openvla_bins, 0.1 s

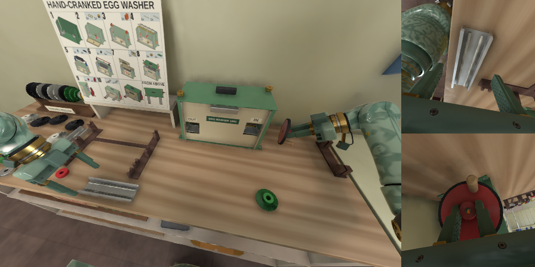R 351 -3 526, -73 23 65, -43 58 -69, 24. L -353 135 405, 40 69 60, 16 -70 70, 78. Base. Head 11 45. Camera 453, 0 -71 -71

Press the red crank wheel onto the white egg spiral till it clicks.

128 123 133 140 124 121 0 128 128 128 128 128 128 180 128 128 128 128 128
